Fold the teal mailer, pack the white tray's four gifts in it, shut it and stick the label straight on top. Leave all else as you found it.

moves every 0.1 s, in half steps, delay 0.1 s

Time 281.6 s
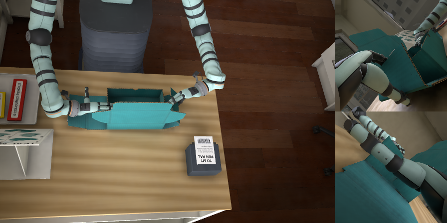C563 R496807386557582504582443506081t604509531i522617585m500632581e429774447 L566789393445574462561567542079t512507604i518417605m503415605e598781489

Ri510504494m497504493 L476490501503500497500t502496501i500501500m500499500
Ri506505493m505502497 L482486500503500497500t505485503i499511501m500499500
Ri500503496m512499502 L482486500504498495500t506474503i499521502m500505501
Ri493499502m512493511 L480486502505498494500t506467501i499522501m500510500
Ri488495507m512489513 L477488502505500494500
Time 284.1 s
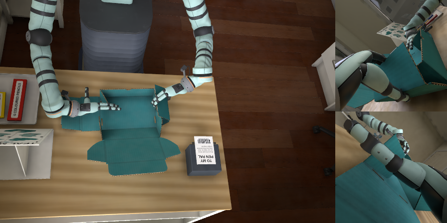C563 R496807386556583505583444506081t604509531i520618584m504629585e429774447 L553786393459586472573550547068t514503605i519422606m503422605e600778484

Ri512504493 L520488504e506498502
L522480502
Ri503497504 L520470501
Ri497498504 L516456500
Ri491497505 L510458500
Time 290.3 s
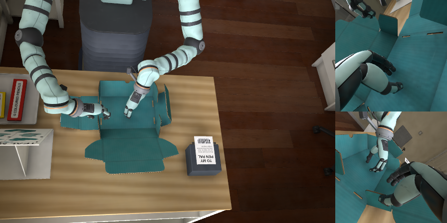C563 R493780370521598502597479510030t513519604i518559605m504563605e428750428 L524802389499600497538503593027t513481604i518441605m503440606e587773461

Rt500499500i500501500m500499500
hold
L500496503
hold
Ri500501500
hold
R500498503t500502500i500498500m500497500
R500512503t500504500i500496500m500495500 L499500502
R502526504i500496500m500495500 L499504502
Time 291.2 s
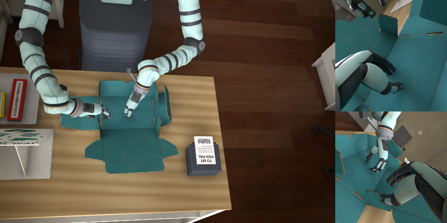C563 R493780370521598502597479510029t513519604i518560605m504561605e428750428 L524802389499600497538503593027t513481604i518441605m503440606e587773461

R500530503t500504500i500496500m500495500 L500506503
R500530503t500503500i500496500m500495500 L502506501499502502500
R500524503t500503500i500496500m500495500 L502508501
R499516502t500503500i500496500m500495500 L502510501
R500508500t500503500i500496500m500495500 Lt500501501
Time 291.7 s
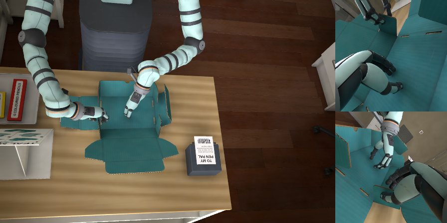C563 R493788370521598502597479510016t513524604i518554605m504552605e430753429 L524803389498600496539504592027t513480604i518441605m503440606e587773461

Rt500504500i500496500m500495500
R500500500t500504500i500495500m500495500
Rt500504500i500495500m500495500
Rt500504500i500495500m500495500
Rt500504500i500495500
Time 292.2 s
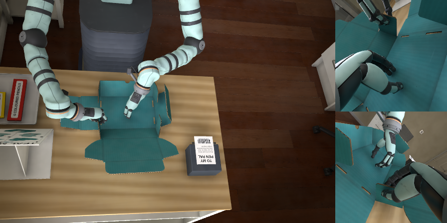C563 R493790370521598502597479510004t513529604i518547605m504545606e431754429 L524803389498600497539503592027t513481604i518441605m503440606e587773461

Rt500505498i500497498m500498498
Rt501516493i499491495m500494496 Lt499502501
Rt503525488i499486492m501491494
Rt503526487i499485492m501490494
R500494500m501489494
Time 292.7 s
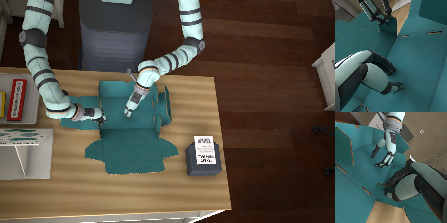C563 R493790370521598502597479510000t513533603i517542604m504544605e431754429 L524803389498600497539503592027t513481605i518441605m503440606e587773461

hold
Lt499502500
Rt504525487m497489494
R502494501
hold
R502496504497500500500
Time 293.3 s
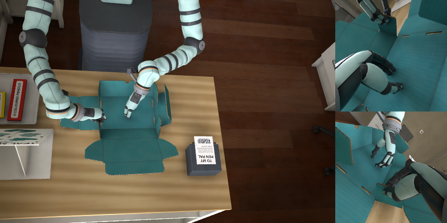C563 R493790370521598502597479510000t513533604i516542604m507543605e431754429 L524803389498600497539503592028t513481604i518441605m503440606e587773461

R501498511
R500500518496500499500
R499504523493500499500t505525487m497488493
R498506527490502500500
R499510530488502498500
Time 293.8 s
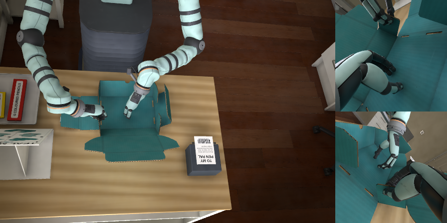C563 R493791374521598497597479510000t512533603i516542604m506543605e427757432 L524803389498600497539503592028t513481604i518441605m503440606e587773461

R500514528488502498500
R501518524488502498500
R501520521490502500500
R500520518490502500500 L502510501
R501520514493502499500
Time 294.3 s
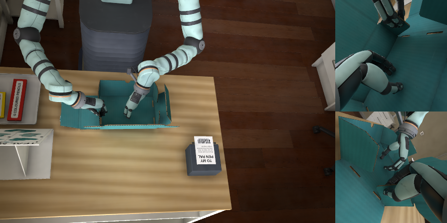C563 R493795380522596485597480510000t512533603i516542604m505543605e422765440 L524803389498600497539503592028t513481604i518441605m503440606e587773461

R501520508497502500500
R501516506 Lt499501501
R500514503500500500500
hold
hold
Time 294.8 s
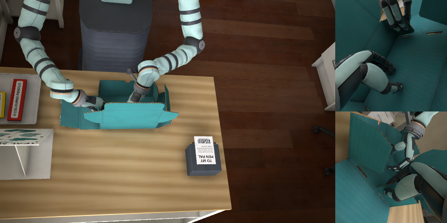C563 R494798382522596481597479510000t512533603i516542604m505543605e421768444 L524803389498600497539503592027t513481605i518441605m503440606e587773461

hold
L501468506t499507500i500495500m500495500
L501426511t500514500i500489500m500490500
L500404518496500502500t500516499i500485500m500485500
Rt507524487 L500406531496500505500t501516500i500483500m500483500
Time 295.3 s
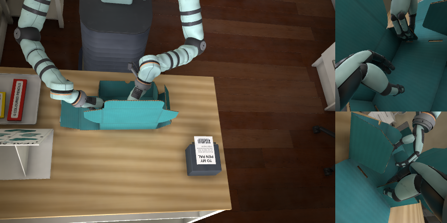C563 R494798381522596481597479510000t512533603i516543604m505543605e420768444 L524793390498600496539504592044t512490605i518433605m503433606e588772459

L502432554491504514500t501516499i500483500m500483500
L507462573488508524500t501513498i500488499m500486499
L512486583486508527500i500492498
L509504580487508525500t500504499i500497499
L504524555490506518500
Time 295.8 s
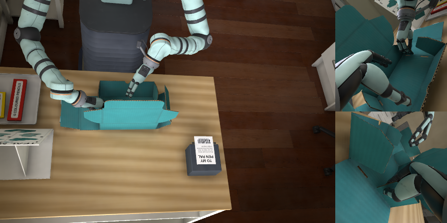C563 R494798381522596481597479510000t512533603i516543604m505543605e420768444 L525781407480597486541521589080t513509603i518414605m503411605e596775470

L501542527495504509500
L500550510
L500546503
L500526503
hold
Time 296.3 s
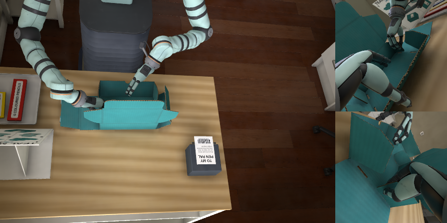C563 R494798381522596481597479510000t512533603i516543604m505543605e420768444 L525792412474595484542526587080t513511603i518411604m503411605e599779485

hold
hold
L501500483502498501500
L501500467
L500494472502500501500
L501488483
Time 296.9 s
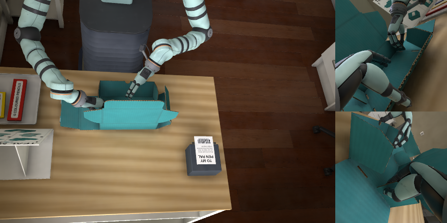C563 R494798381522596481597479510000t512533603i516543604m505543605e421768444 L525793409473595484541526588080t513511603i518411604m503411605e599779483

L501484486
L501482483
L500484482
L501488483t499499500
L501488483
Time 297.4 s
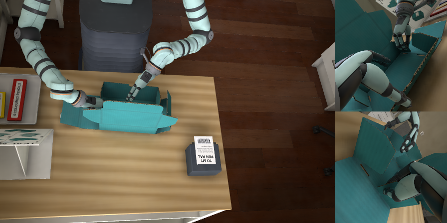C563 R494798381522596481597479510000t513533603i516543604m505543605e420768444 L526789403473595485541526588080t513512603i518411604m503411605e599777478

L501490483t500498501
L500494487
L500496490t500497501
L501496493
L499496494t500496501
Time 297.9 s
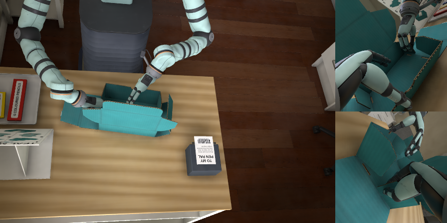C563 R494798381522596481597479510000t513533603i516543604m505543605e420768444 L526788399473595485541526588080t513512603i518411604m503411605e599775474

hold
L498498499
Lt500497501
hold
Lt500497500
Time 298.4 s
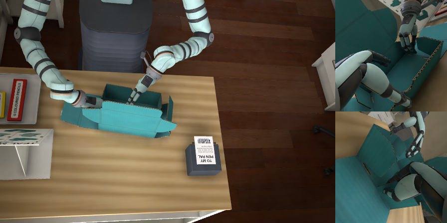C563 R494798381522596481597479510000t513534603i516543604m505543604e420768444 L526788398473595485541526588080t513510603i518411604m503411605e598775474

hold
hold
Lt501497500
R497502503497502500500 Lt501497501
R499502504488504498500 Lt501496501
R499504504483506499500 Lt500497501
